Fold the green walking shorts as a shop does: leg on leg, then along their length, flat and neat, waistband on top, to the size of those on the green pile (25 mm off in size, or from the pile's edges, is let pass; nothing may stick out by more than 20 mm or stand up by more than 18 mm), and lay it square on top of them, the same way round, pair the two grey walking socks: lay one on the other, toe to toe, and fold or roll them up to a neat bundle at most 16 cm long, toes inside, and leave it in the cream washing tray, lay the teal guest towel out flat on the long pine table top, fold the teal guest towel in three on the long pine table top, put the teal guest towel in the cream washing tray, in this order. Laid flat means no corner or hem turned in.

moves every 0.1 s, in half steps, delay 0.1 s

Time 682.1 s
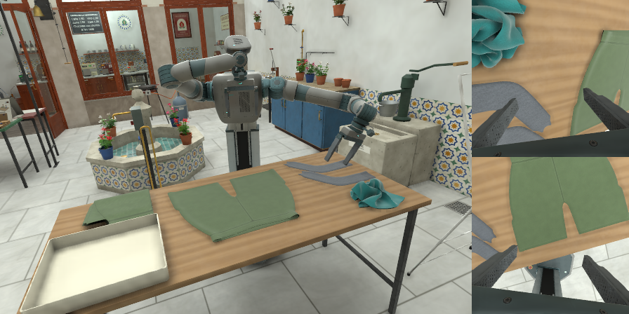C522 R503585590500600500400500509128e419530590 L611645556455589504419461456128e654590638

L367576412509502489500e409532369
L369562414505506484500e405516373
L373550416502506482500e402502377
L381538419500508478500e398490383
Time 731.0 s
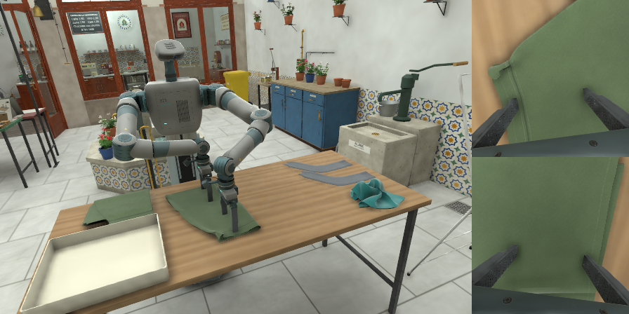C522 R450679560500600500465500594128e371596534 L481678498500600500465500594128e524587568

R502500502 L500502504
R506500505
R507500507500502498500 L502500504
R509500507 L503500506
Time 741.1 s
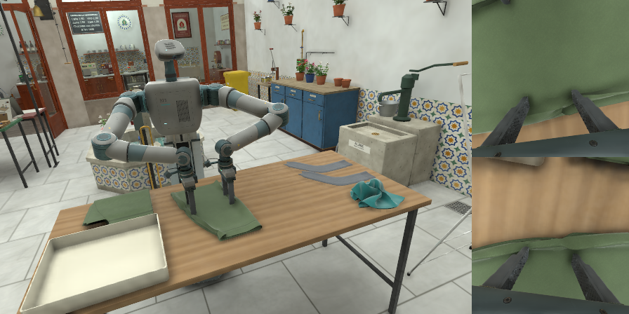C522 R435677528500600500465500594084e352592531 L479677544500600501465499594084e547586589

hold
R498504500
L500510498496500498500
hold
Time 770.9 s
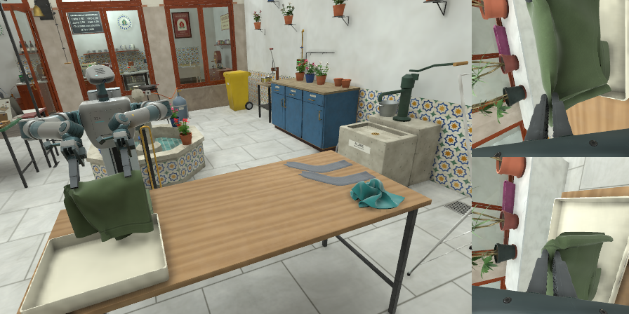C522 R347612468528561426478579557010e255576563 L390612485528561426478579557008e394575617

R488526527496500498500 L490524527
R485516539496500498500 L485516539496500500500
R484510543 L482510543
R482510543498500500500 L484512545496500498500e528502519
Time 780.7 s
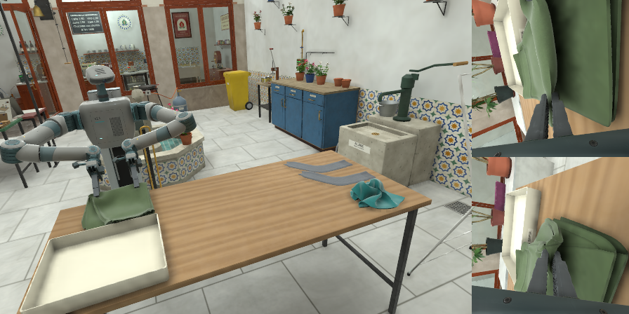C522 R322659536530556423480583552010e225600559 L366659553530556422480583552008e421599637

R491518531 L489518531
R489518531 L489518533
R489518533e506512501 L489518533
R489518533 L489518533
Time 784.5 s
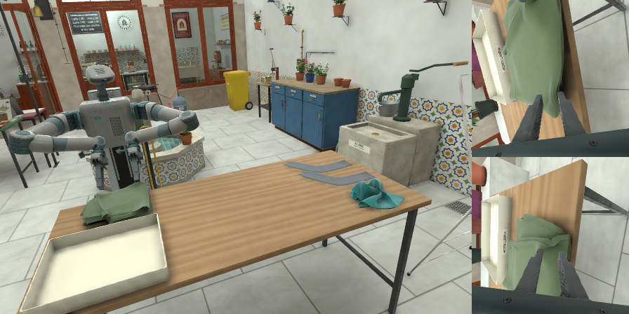C522 R311662567520568429482573566030e239590559 L356662579519568429482573566030e425599641

R483456511525496510500 L500462520524494506500
R480450502535494511500 L505460514533492509500
R478446502539492513500 L505458512539492511500
R480444502541492512500 L505456512541492514500
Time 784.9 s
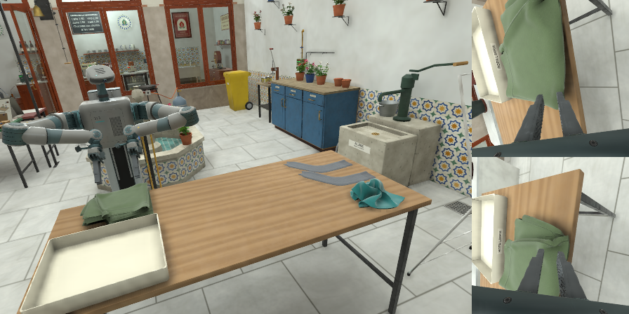C522 R309656568518575437478566572026e235580560 L356657582519575437479566572026e425592641

R480442502541490512500 L505454514541492514500
R482442502541492512500 L505454514541492514500
R482444502539492511500 L505456514539492513500
R486458503529494509500e461470511 L501466510529494511500
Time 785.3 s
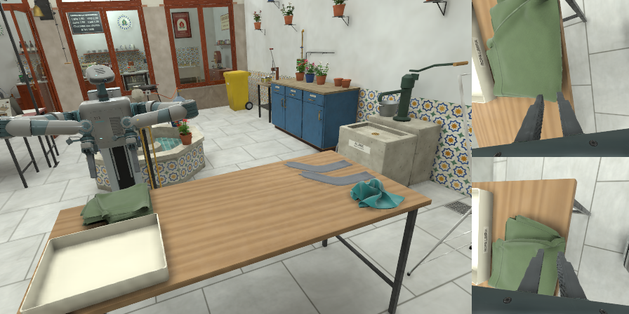C522 R305647568514590458470544585026e222571561 L358650584515590458470544585026e426582643

hold
L500492504
hold
hold
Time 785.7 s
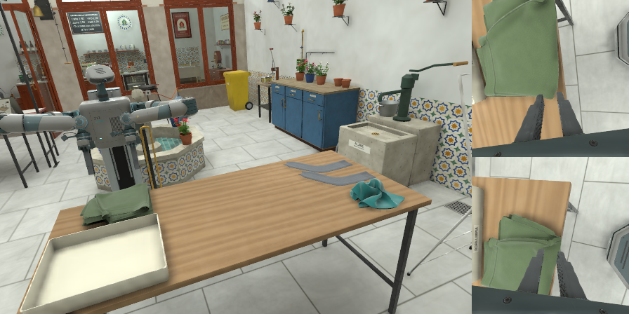C522 R304643568512594468467534588026e217567563 L358646585512594468467534588026e426579644

hold
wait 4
B503500500
B511501500
L500500500 B523503501
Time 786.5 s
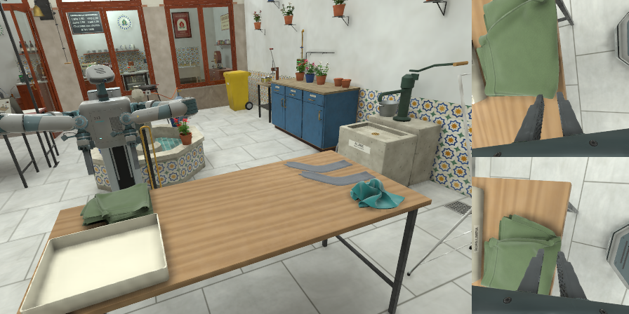C522 R304643568512594468467534588026e217567563 L358646585512594468467534588026e426579643

B534505501
B543506501
B549507501
B551507501
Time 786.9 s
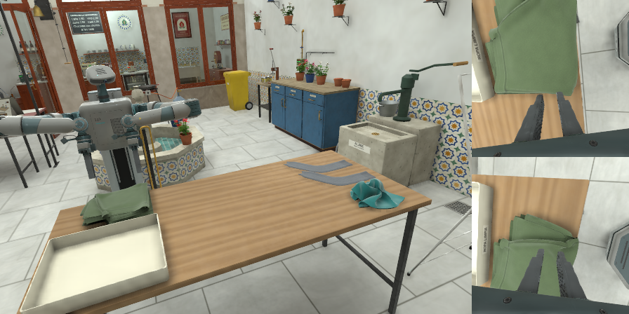C522 R311643557512594468466534588026e223567551 L364647573512594468467534588026e432579632

B549507501
B543506501
B536505501
B526503500
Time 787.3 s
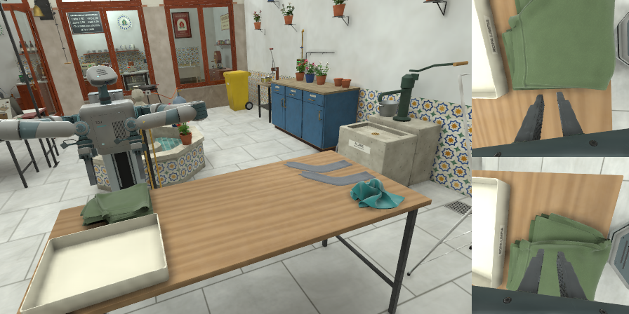C522 R322643537512594468466534588026e234566533 L376647554512594468466534588026e442579615

B514502500
hold
hold
hold
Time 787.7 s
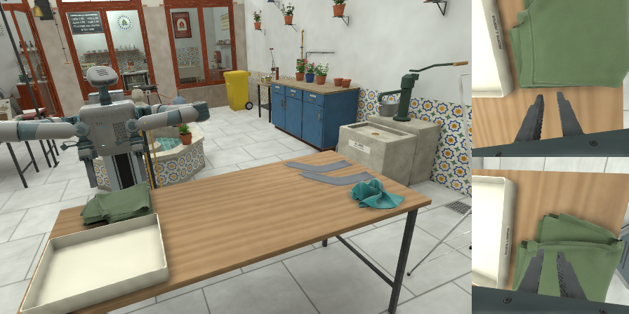C522 R325643533512594468466534588026e237566527 L378647549512594468466534588026e446579609

hold
hold
L500500500
hold
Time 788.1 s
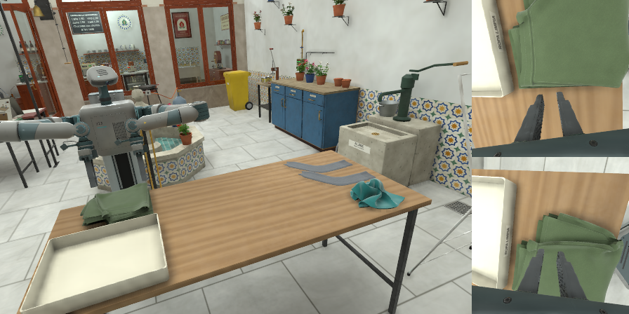C522 R325643533512594468466534588026e237567527 L378647550512594468466534588026e446579609

hold
hold
hold
R500498498502500500534 L500500498502500500484
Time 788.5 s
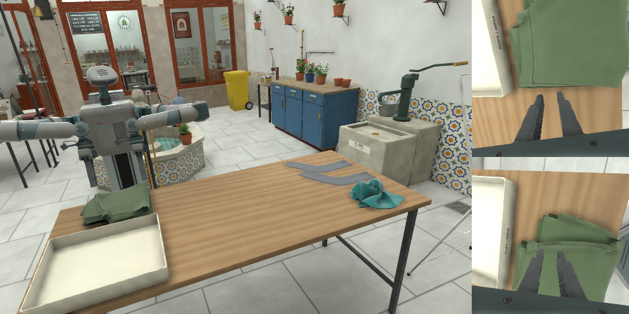C522 R324643533512594468466534588026e237566527 L378647550512594468466534588026e446579609

R502500478510500503500 L502506478510502503500
R506502454517500508500 L502512456518506506500
R508504432523500510500 L504520436525508508500
R509504424527500510500 L505522426527510510500
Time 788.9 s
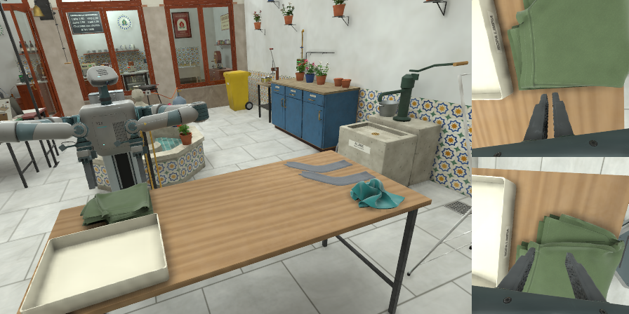C522 R325643531511595472466530589060e237567527 L379647547511595472467530589009e445579608

R509504422529500511500 L507522424529510511500
R509500422529500511500 L507520426529510511500
R511500423529500511500 L507520426529510509500
R511502427527500508500 L506522428527508508500
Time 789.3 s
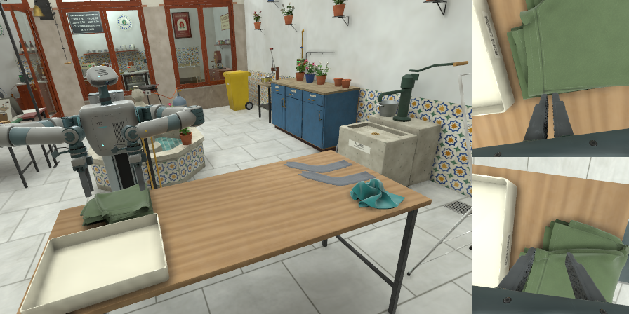C522 R326644516504599490464511593060e238571526 L380652534504599490471511595009e439582601

R511510439 L503530444520506506500
R510518453510500503500 L501542462
R511526467502500502500 L500550478
R510526473 L499552486498500500500e487530487
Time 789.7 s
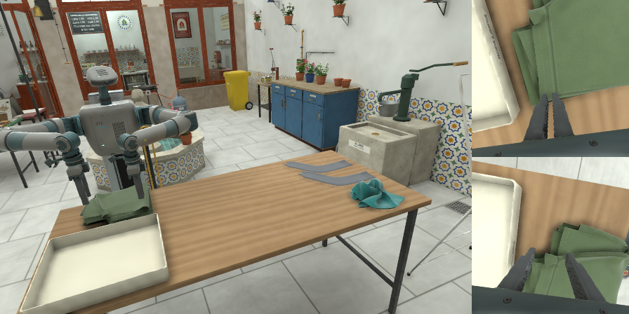C522 R328646506500600501464499593060e244574525 L380657525500600501474499597009e432586593

R508520483 L499548490e491522491
L501540494e495522493
L500534498e498524496
L498530502e498524498
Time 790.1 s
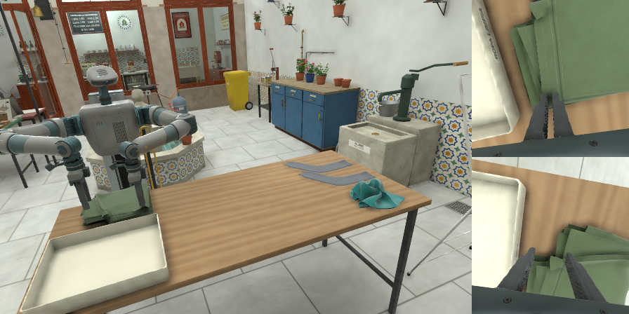C522 R330649503500600500464500593060e247577524 L380664523500600500474500597009e430590592

L500530502e498518498
L500528502e496520498
L500520502e496512496
Re506498501 Le496510498
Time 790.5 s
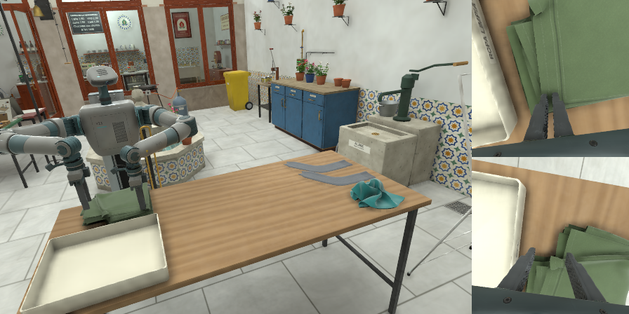C522 R330649503500600500464500593060e247577524 L380669523500600500474500597009e430593591

hold
hold
hold
hold
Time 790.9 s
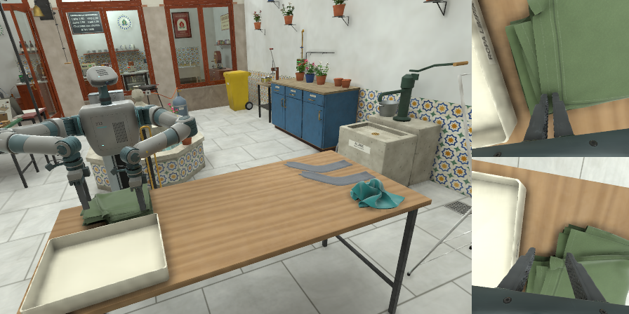C522 R330649503500600500464500593060e247576524 L380670523500600500474500597009e430594591

hold
L506502505500498500500
L512502505500496500500
L515502507500494500500
L517502508500494500500
L517502508500494500500
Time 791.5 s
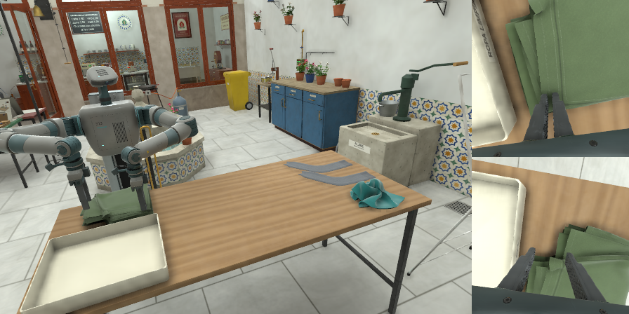C522 R329649503500600500464500593060e247576524 L381670523500600500473500596009e431594592

L517500508500494500500
L519500510500494500500
L519500510500494500500
hold
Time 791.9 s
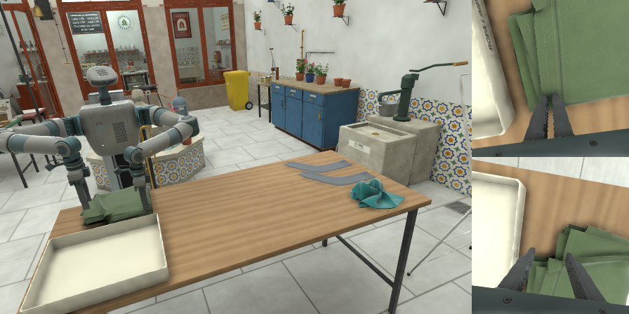C522 R329649503500600500464500593060e247576524 L384670524499600500470500595009e433594593

hold
hold
L502500502
hold
hold
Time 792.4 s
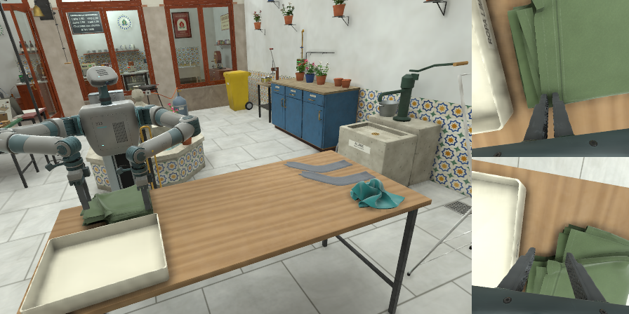C522 R329649503500600500464500593060e247576524 L385670524499600500468500595009e434594595

R498502502499488492472 L500496502
R496506502499476486500 L500492502
R494508501500466480500 L500486502
R494508501500462478500 L500484502
R496508504500460476500 L500484502
